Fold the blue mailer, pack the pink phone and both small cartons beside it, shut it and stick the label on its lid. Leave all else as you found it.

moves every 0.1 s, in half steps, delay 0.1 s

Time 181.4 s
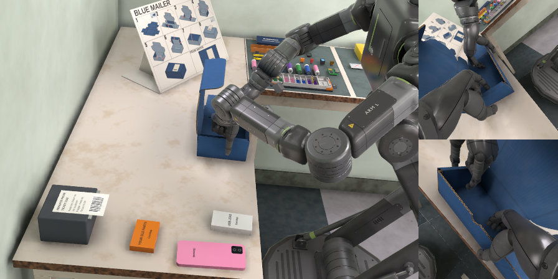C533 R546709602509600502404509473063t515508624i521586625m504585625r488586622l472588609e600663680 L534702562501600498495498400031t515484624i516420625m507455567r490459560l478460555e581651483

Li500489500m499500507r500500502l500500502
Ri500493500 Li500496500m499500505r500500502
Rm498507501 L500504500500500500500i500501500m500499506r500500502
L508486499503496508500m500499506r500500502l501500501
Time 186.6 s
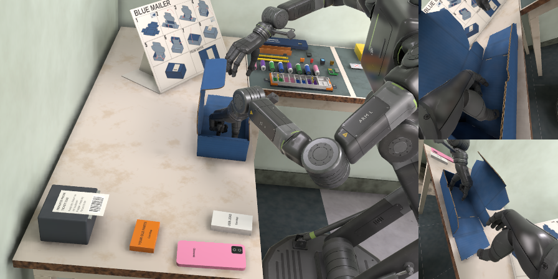C533 R547685650481597484426475437063t516508624i521587626m504586625r488586622l472588609e635628716 L534710583500600500551500414043t514492625i515411627m506456570r490460563l479461556e584664494

Rt550564469i505547476m500549490r497538492l493517492
Rt521573456i504538476m501548481r496545484l490528482
Rt491559460m501536478r496535482l491526480
Rt482533478i501509491
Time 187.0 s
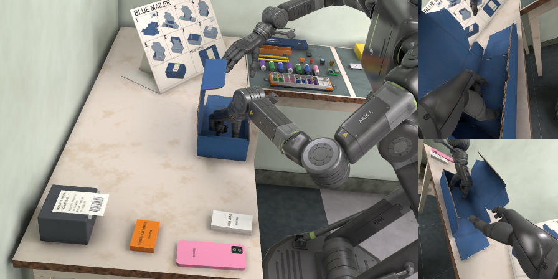C533 R547685650481597484426475437049t576570597i526634606m504634618r485623615l466606601e635628716 L534710583500600500551500414043t514492625i515411627m506456572r490460564l479460557e584664494

Rt490509495i501502498m500505495r499505495
Rt496497506i501494506m500481513r500492506l499500499
Rt492489514i502483515m500424519r503450518l502477515
Rt483483516i502477518m501395482r506407495l511434512
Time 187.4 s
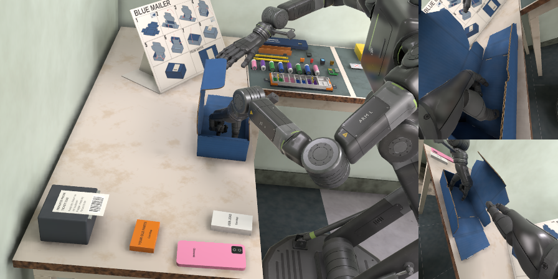C533 R547685650481597484426475437028t560600578i527641600m504646608r483637605l460622587e635628716 L534710583500600500551500414043t514492625i515411627m506456572r490460564l479460557e584664494

Rt475482512i501476515m501417445r506413454l517419479
Rt481488505m501463446r505450442l513443455
Rt491493502i500492504l507481459
Rt498497500i500496502m500500493r500500488l503500481
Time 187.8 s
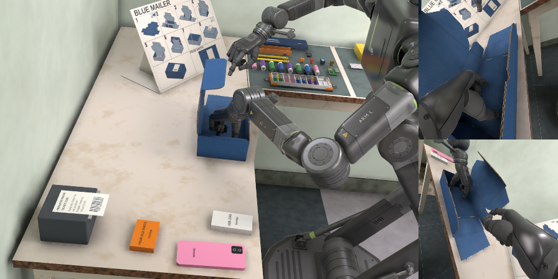C533 R547685650481597484426475437000t535581594i529613619m505540573r490537574l476538575e635628716 L534710583500600500551500414043t514492625i515411627m506456572r490460564l479460557e584664494

Rt500498501i500498501m500501495r500501494l501501493
R492514501500494498500t500499500 Lt500509499i500494499l500500501
R481532506502486498500 Lr500500501
R471552509502476496500
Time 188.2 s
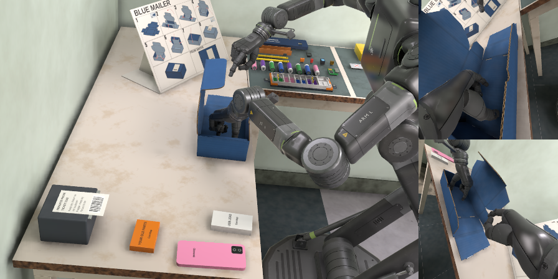C533 R546686651482597484427476436000t533578594i528610621m505540565r490537560l478538555e634628716 L534710583500600500551500414043t514492625i515411627m506456572r490460564l479460557e584664494

R463568512502468496500 Lm500500501
R458574514504464496500
R456576514504464498500e441552464
R446566513502470498500
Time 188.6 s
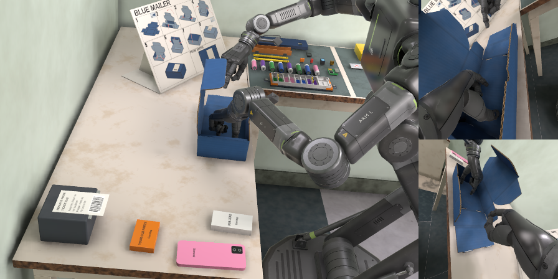C533 R540699653488598482442479421000t533578594i528610621m505540564r490537559l478538554e625638711 L534710583500600500551500414044t514492625i515411626m506456573r490460565l479460558e584664494

R429550511502478498500
R417532510502488500500
R413520509502494500500
R426512499
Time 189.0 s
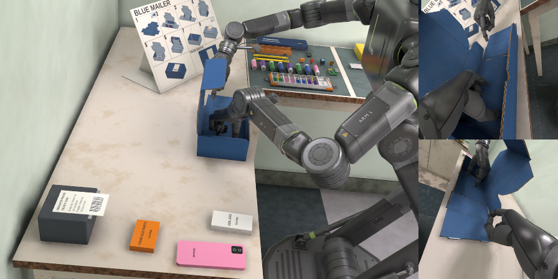C533 R526709655492598481456480412000t533578594i528610621m505540564r490537559l478538554e610647700 L534710583500600500551500414044t514492625i515411626m506456573r490460565l479460558e585664494

R447510483
R479510470
R506510460
R530508465e526498523
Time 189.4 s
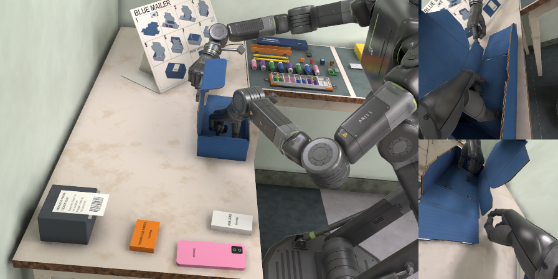C533 R515711652493598481457480412000t533578594i528610621m505540564r490537559l478538554e599650691 L534710583500600500551500414044t515492625i515411626m506456573r490460565l479460558e584664494

R548508479e541492536
R558506484500504500500
R562504478500510500500
R557502468500520500500
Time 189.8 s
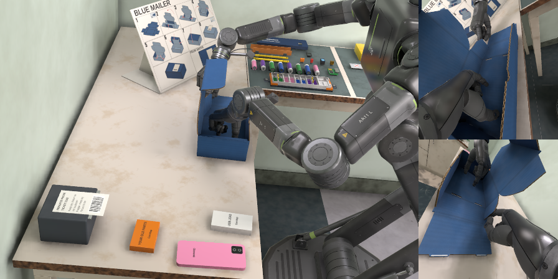C533 R524712647492598482456481412000t533578594i528610621m505540564r490537559l478538554e607649698 L534710583500600500551500414044t514492625i515411626m506456573r490460565l479460558e584664494

R553502457502528500500i502500501
R541502452502532500500
R531502451500532500500
R523502452498528498500i502499500
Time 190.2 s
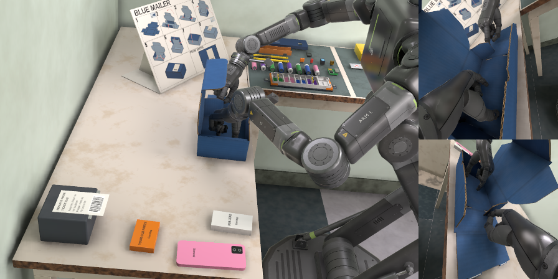C533 R536712639488598486440481422000t533578594i528610622m505540564r490537559l478538554e615645705 L534710583500600500551500414044t514492625i515411626m506456573r490460565l479460558e584664494

R515504447498528498500i501498500e509532489
R506504444500532500500e515562473
R495504445502536500500i501501499
R487502446502538500500i501503498
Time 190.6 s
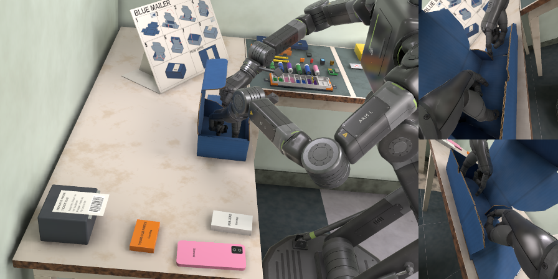C533 R540712628486598487425481437000t533578594i529607623m505540564r490537559l478538554e618650703 L534710583500600500551500414044t514492625i515411626m506456573r490460565l479460558e584664494

R478502454500536502500i501504498
R474504463500528502500i500504499
R485504488500510500500i500504499
R505504515502490500500i499502499
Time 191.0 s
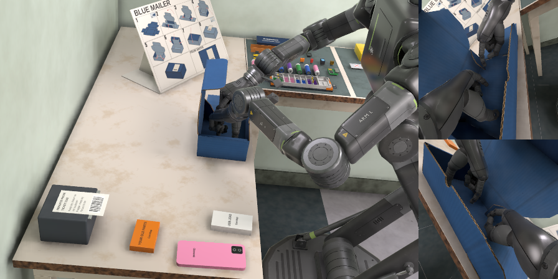C533 R536712619483598491412480457000t533578594i530609621m505540564r490537559l478538554e617664693 L534710583500600500551500414043t514492625i515411626m506456573r490460565l479460558e584664494

R514504540502474500500i499502499
R515504552500464498500i499501500
R505502555498464498500
R497502552498466498500i500499501
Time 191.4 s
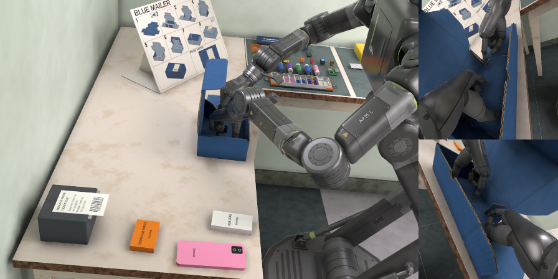C533 R539712625484598489419481444000t533578594i529612620m505540564r490537559l478538554e618656700 L534710583500600500551500414044t514492625i515411626m506456573r490460565l479460558e584664494

R491502551498470500500
R487502553500472500500i500499500e492464515
R489500555500476500500i500499500e507488509
R504492565496492502500e532486519
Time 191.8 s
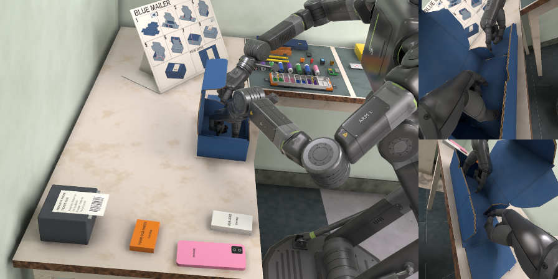C533 R538712636487598486434481427000t533578594i529610621m505540564r490537559l478538554e616644706 L534710583500600500551500414044t514492625i515411626m506456573r490460565l479460558e584664494

R525486573494510503500
R539486570496522504500
R551490555498526504500
R572494527498518502500
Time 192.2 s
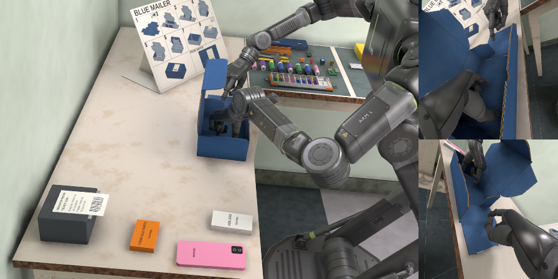C533 R542709651485597483432477430000t533578594i529610621m505540564r490537559l478538554e626638712 L534710583500600500551500414044t514492625i515411626m506456573r490460565l479460558e584664494

R590498505498508500500
R595500493
R590504485502498498500
R562510464505494494500
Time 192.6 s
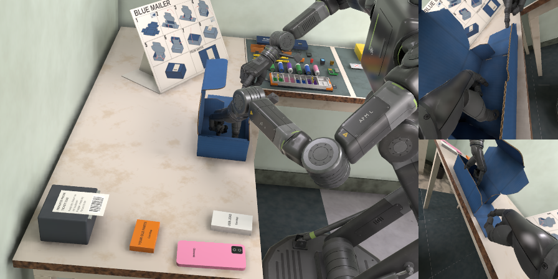C533 R560708655482597484427476437000t533578594i529610621m505540564r490537559l478538554e640628717 L534710583500600500551500414044t514492625i515411626m506456573r490460565l479460558e584664494

R531512453507492491500
R509510469
hold
R498504498
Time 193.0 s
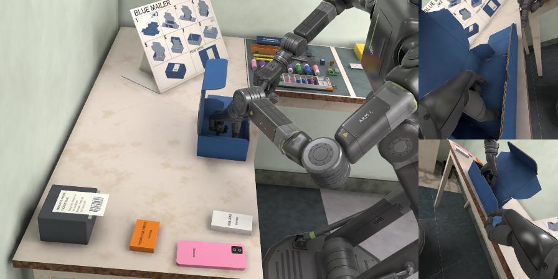C533 R569709648486598487428481433000t533578594i529610621m505540564r490537559l478538554e642629717 L534710583500600500551500414044t514492625i515411626m506456573r490460565l479460558e584664494

hold
hold
R492508477505494494500
R486514458509488491500
R467512471507484493500
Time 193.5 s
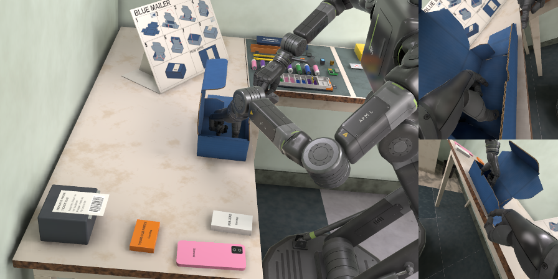C533 R569710646488598488429483432000t533578594i529610621m505540564r490537559l478538554e641630716 L534710583500600500551500414044t514492625i515411626m506456573r490460565l479460558e584664494

R446506499504482496500
R431502509502476498500
R427502503500468498500
R429500489498464500500
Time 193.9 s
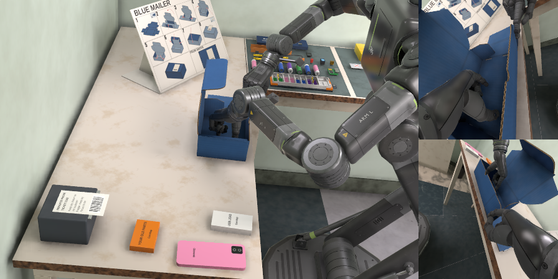C533 R560711644493599490439488422000t533578594i529610621m505540564r490537559l478538554e631636714 L534710583500600500551500414044t514492625i515411626m506456573r490460565l479460558e585664494

R432500477498462500500
R439500466500462500500
R448502459500462500500i499502499
R459502452500462500500i499503499
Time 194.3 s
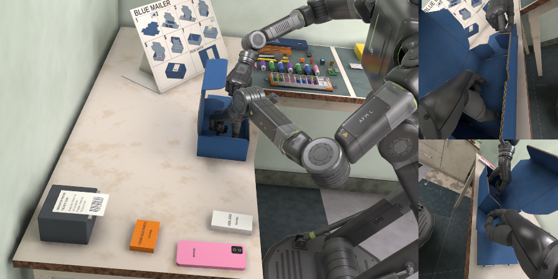C533 R546711640497599488463488408000t533578594i529608622m505540564r490537559l478538554e617643706 L534710583500600500551500414044t514492625i515411626m506456573r490460565l479460558e585664494

R471504447500462500500e436518453
R483504446500462500500e444510456
R495504447498462500500i500503499
R505504454500466500500
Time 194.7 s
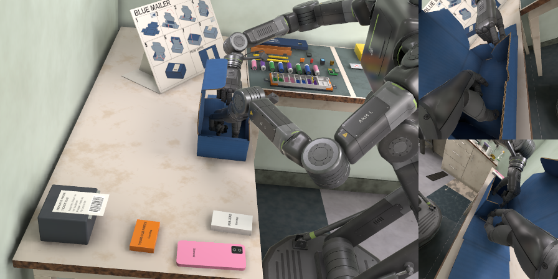C533 R540711629500599487491487401000t533578594i528609622m505540564r490537559l478538554e603648696 L534710583500600500551500414044t514492625i515411626m506456573r490460565l479460558e584664494

R511506467500476500500
R503504494500496500500i501502499
R492502521500518500500
R492502541500532500500
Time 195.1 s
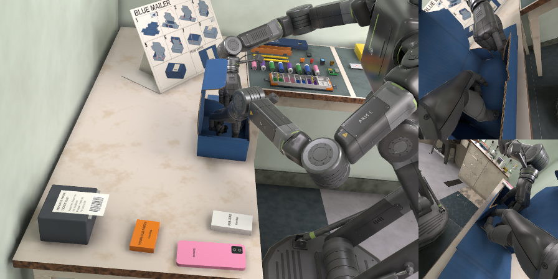C533 R542711623502599487507487401000t533578594i528611621m505540564r490537559l478538554e599649691 L534710583500600500551500414044t514492625i515411626m506456573r490460565l479460558e584664494

R499502552500536500500i501500500
R507502555500538500500i501499500
R515502552500540500500i501498501
R523500549500540500500
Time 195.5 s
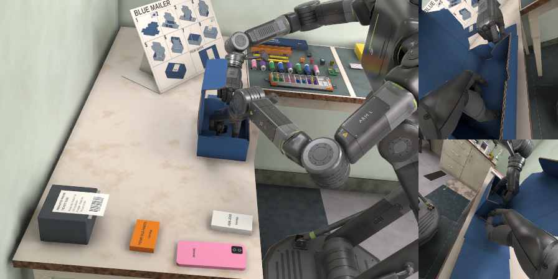C533 R541711633499599487482487403000t533578594i529612621m505540564r490537559l478538554e608647699 L534710583500600500551500414044t514492625i515411626m506456573r490460565l479460558e585664494

R528498545500540502500i500499501e560466544
R525494537496538504500
R521492530494538503500
R517492528493538505500
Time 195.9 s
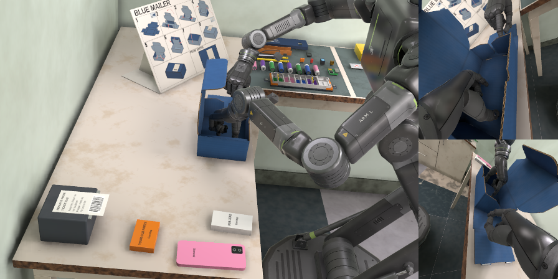C533 R547709642493599486454485412000t533578594i529610622m505540564r490537559l478538554e621641709 L534710583500600500551500414044t514492625i515411626m506456573r490460565l479460558e585664494

R515490528493538505500
R514490523493534505500
R508490519494526503500
R499490512498508502500
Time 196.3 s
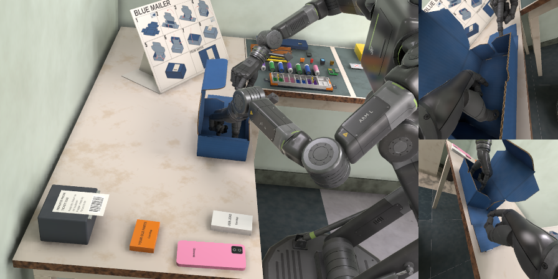C533 R550707648485598485433479429000t533578594i529610622m505540564r490537559l478538554e631635714 L534710583500600500551500414044t514492625i515411626m506456573r490460565l479460558e585664494

R489492509502490498500
R481490506507474495500
R478488504509464493500
R476488502509462493500
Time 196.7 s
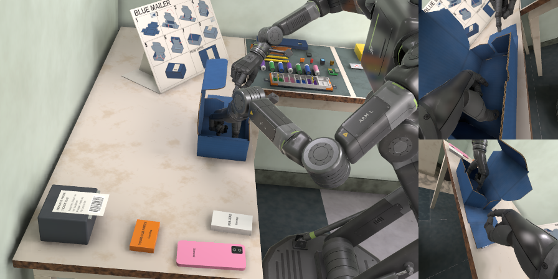C533 R549704651486598485436480426000t533578594i529610622m505540564r490537559l478538554e631634714 L534710583500600500551500414044t514492625i515411626m506456573r490460565l479460558e585664494

R474488501509462495500
R474488501509462495500
R476488502509462493500e448504481
R480490502509468493500
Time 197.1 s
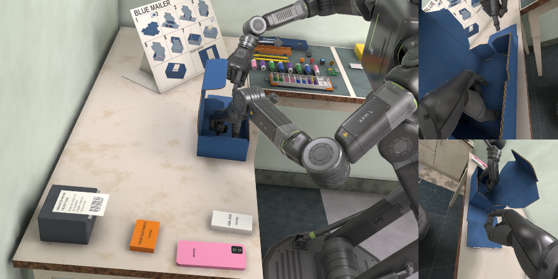C533 R545701652494599488458487410000t533578594i529610622m505540564r490537559l478538554e622637711 L534710583500600500551500414044t514492625i515411626m506456573r490460565l479460558e585664494

R484494502506476497500
R490498501502486498500
hold
hold
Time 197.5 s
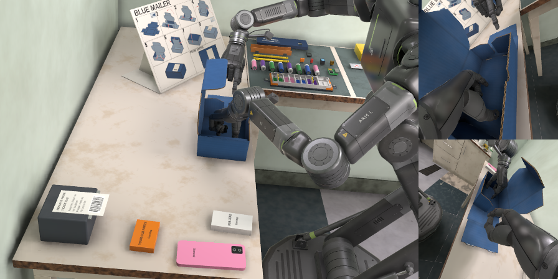C533 R542699652499600492476492403000t533578594i529610622m505540564r490537559l478538554e615637707 L534710583500600500551500414044t514492625i515411626m506456573r490460565l479460558e584664494

hold
Rt500498502i499500500
Rt498485516i495499501m500500501
Rt493453531i491498502m500501505r500501501l500500501
Rt488426528i491496502m501501506r500502505l501500503
Rt486428513i492496501m501502508
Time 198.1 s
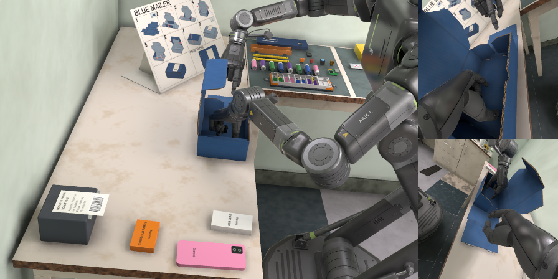C533 R542699652499600492476492403000t531562611i524610622m505540566r490538559l478538554e614637707 L534710583500600500551500414044t514492625i515411626m506456573r490460565l479460558e584664494

Rt488451499i495497501r500501503
Ri497499500m500502504r500500502l501500501
Rr500500502l501500501
hold
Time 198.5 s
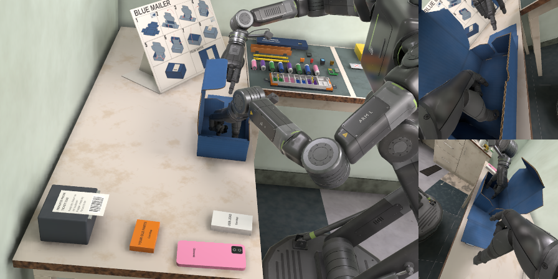C533 R542699652499600492476492403068t516491624i516606624m506543574r490539564l479538557e614637707 L534710583500600500551500414044t514492625i515411626m506456573r490460565l479460558e584664494

R498506500t499509501i499497501r500501501l500501502
R498510500t499515501i499493501r500501501
R496512500t500515498i500488500
R496514500t500511493i500490498
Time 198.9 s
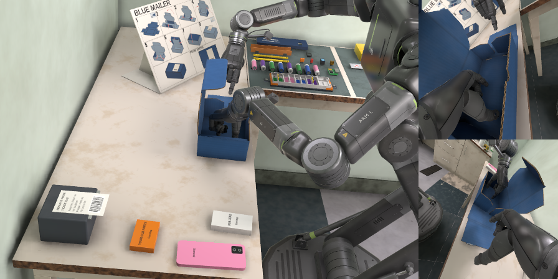C533 R542699652499600492476492403059t515497624i515600626m506543574r490540566l479538559e615638707 L534710583500600500551500414044t514492625i515411626m506456573r490460565l479460558e584664494

R496516500t500511486i500491492
R496516500t501510485i500489484
R496516500t501511489i501489485
R498518500t500505495i501490490
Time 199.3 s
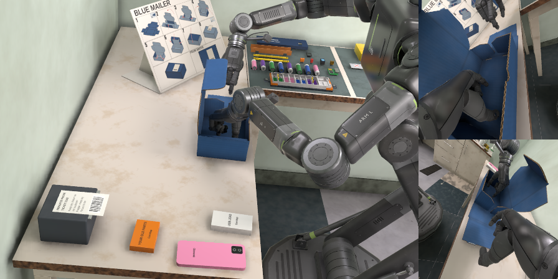C533 R542702653499600492476492403035t516513612i515583618m506543574r490540566l479539560e614639707 L534710583500600500551500414044t514492625i515411626m506456573r490460565l479460558e584664494

R498518500i501497496
R498518500t500503499i500497499
R496518500t500502499i500498499
R496518500t501507498i501493498m500500498r500500498l500501498
